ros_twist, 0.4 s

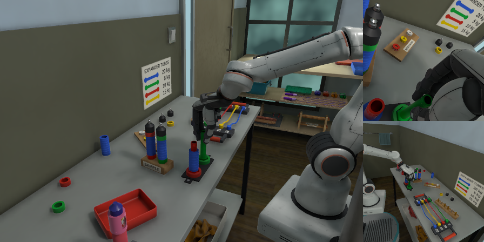R 454 117 111, 3 2 -100, 94 -34 2, 9, tips 24 47 176, 34 78 178, 8 78 177, -15 61 80, -31 60 73. Base. Camera -74 828 567, 61 -68 -41, -75 -66 -1

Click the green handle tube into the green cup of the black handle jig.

twist: {linear: {x: 0.000, y: 0.000, z: -0.002}, angular: {x: 0.00, y: 0.00, z: 0.00}}
gripper: {position: 0.016}
thumb: {thumb_x: 0.000, thumb_y: -0.055, thumb_z: 0.016}
index: {index_x: 0.005, index_y: 0.030, index_z: 0.009}
middle: {middle_x: 0.000, middle_y: 0.030, middle_z: 0.011}
ring: {ring_x: 0.000, ring_y: 0.000, ring_z: 0.000}
little: {little_x: 0.000, little_y: 0.000, little_z: 0.000}
cmd_vel: {linear: {x: 0.000, y: 0.000}, angular: {z: 0.000}}
